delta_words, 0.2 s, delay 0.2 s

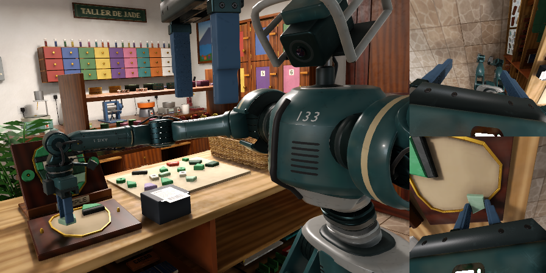R -402 369 846, 0 100 0, 68 0 -74, 32. L -4 15 341, 0 100 0, -36 0 93, 110. Base. Camera 438, -1 19 98, 100 5 0

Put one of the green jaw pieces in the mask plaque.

R left 1 down 8 near 1 cw 7 close 32 L right 0 B500500500
